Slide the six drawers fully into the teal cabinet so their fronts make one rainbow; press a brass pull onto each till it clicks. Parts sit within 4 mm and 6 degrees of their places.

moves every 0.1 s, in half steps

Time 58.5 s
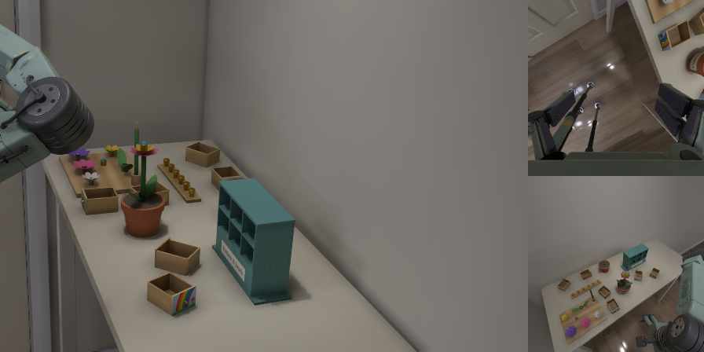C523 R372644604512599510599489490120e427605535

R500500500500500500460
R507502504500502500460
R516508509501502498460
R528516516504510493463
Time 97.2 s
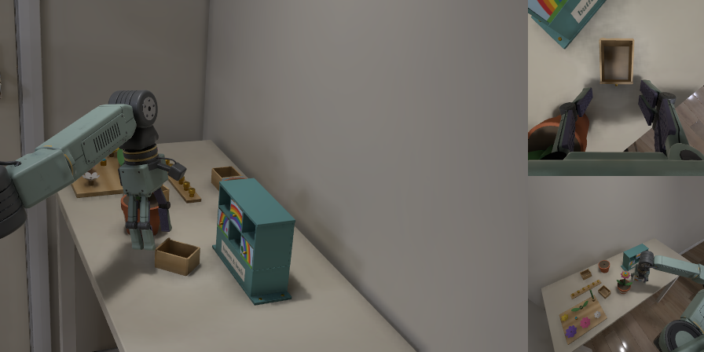C523 R462677579519598492463500407076e409630504

R525532489
R518526492500502500493
R512518495
R505510499500500500472
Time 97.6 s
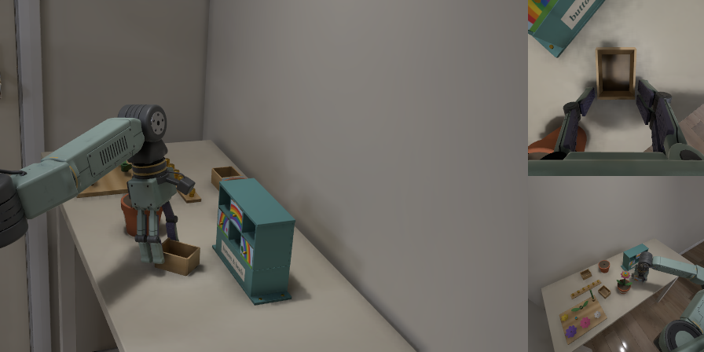C523 R466682577519598492462500407067e409633504

R503504499
R503502499
hold
hold
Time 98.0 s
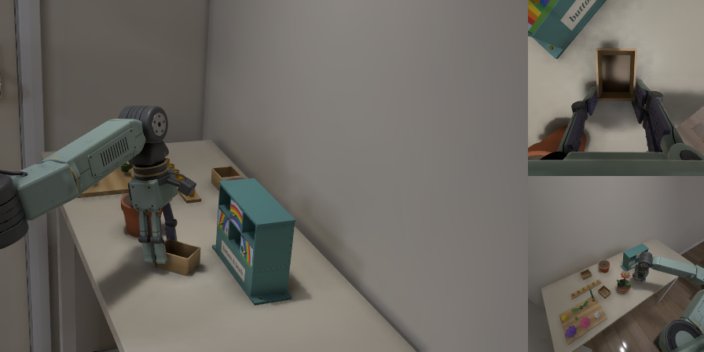C523 R466682577519598492463500407053e409633504

R501488494
R505474487500496500500
R511458469500484500500
R519450451500470500500
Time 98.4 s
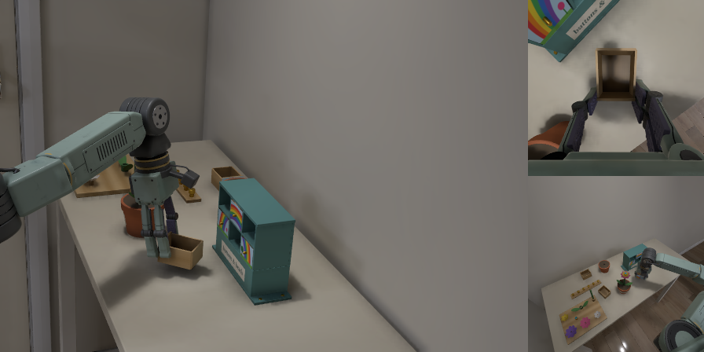C523 R468675572519598494471500404053e407632503

R524448440500456500500
R527450434500444500500
R529454434498440499500e465500484
R534454437498440499500e473486491
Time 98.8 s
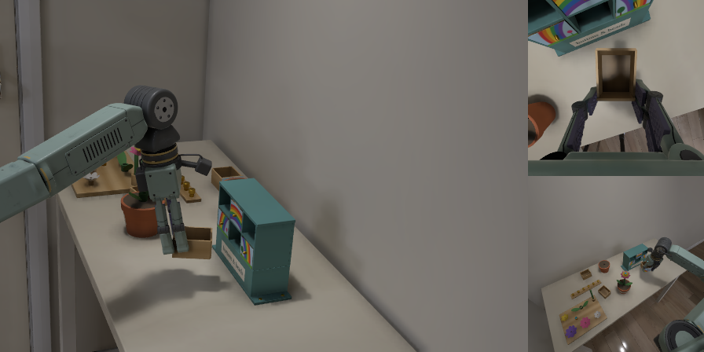C523 R474665559520598502511500401053e399633499

R542454444498444499500e491486499
R545460450500454500500
R545466459500470500500
R540472470e515478511
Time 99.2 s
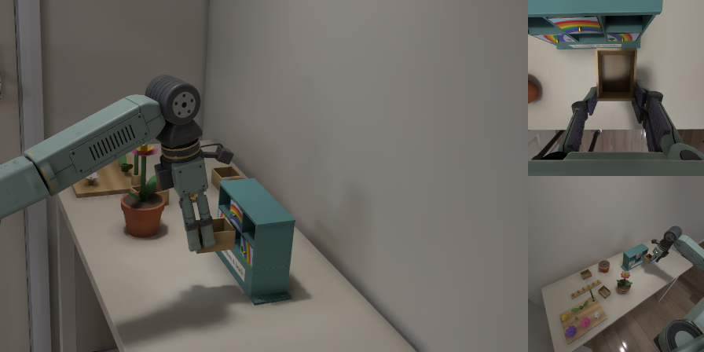C523 R483656548518598509539501408053e400631500

R533482487499496497500e507466511
R525494501e506472510
R513500505498500499500
R503500502
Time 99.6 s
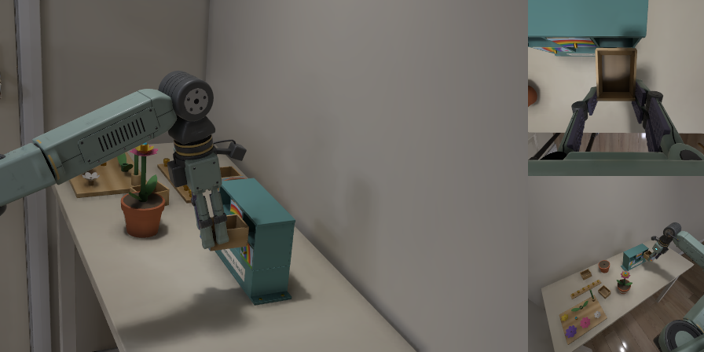C523 R488655548519598508540500408053e402625502

hold
hold
hold
R505502503
R510502503
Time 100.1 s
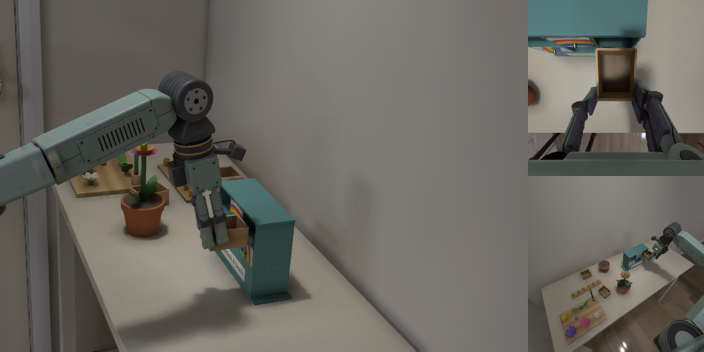C523 R488655548519598508540500408053e402625502

R517500507
R520500509
R528500512
R531500514
